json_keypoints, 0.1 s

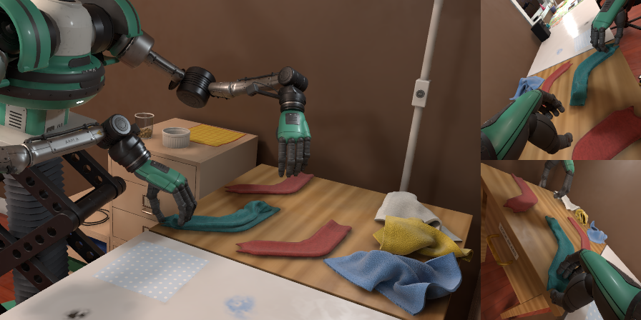R 388 -110 195, 9 2 -100, 97 23 9, 32, tips 15 24 124, 21 70 125, 4 71 125, -13 71 122, -28 73 109. L 586 113 263, 1 0 -100, -24 97 0, 42, tips 15 -18 124, 21 -75 125, 4 -75 126, -13 -76 122, -27 -78 109. Base. Camera 748 -1023 670, -22 92 -33, 97 25 7
{"right": {"points": [377.5, -112.7, 314.9, 363.0, -115.8, 193.1, 413.2, -104.0, 197.8], "thumb": [15.2, 23.8, 123.8], "index": [21.3, 70.4, 125.1], "middle": [3.9, 70.8, 125.4], "ring": [-12.5, 70.5, 121.6], "little": [-28.0, 73.1, 109.4]}, "left": {"points": [585.1, 112.2, 382.9, 578.4, 142.7, 263.0, 593.5, 82.7, 262.8], "thumb": [15.2, -18.4, 124.3], "index": [21.1, -75.2, 125.4], "middle": [3.7, -75.4, 125.6], "ring": [-12.8, -75.7, 121.7], "little": [-27.3, -77.6, 109.3]}, "base": [0.0, 0.0, 0.000]}

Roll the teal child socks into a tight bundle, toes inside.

{"right": {"points": [368.7, -111.9, 314.5, 355.1, -114.8, 192.5, 405.8, -103.9, 197.7], "thumb": [15.1, 23.8, 123.9], "index": [21.2, 70.0, 125.3], "middle": [3.9, 71.1, 125.3], "little": [-27.9, 72.9, 109.4]}, "left": {"points": [585.1, 112.0, 382.9, 578.4, 142.6, 263.0, 593.5, 82.5, 262.9], "thumb": [15.5, -18.4, 124.3], "index": [21.1, -75.8, 125.4], "middle": [3.8, -75.5, 125.5], "ring": [-12.8, -76.4, 121.7], "little": [-27.3, -78.3, 109.3]}, "base": [-0.1, 0.0, 0.000]}
